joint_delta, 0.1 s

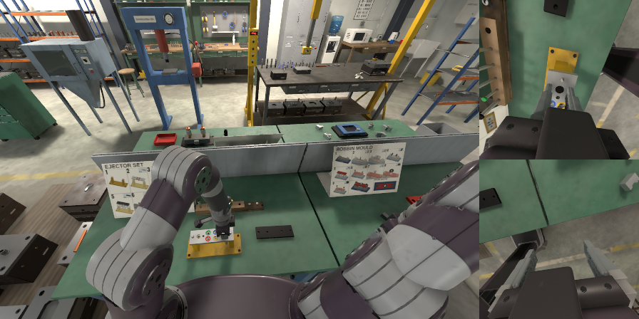R joints 60 15 19 106 0 40 -60, 239 -500 258, 0 0 -100, 0 -100 0, 94. L joints -26 20 33 113 1 13 -61, 335 55 139, 1 -1 -100, -100 -7 -1, 29. Torso joints 828. Base. Camera 24 -4 859, 72 -1 -69, -2 -100 0

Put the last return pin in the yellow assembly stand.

R500499500501500500501500 L519481483503499532482500 B500500500
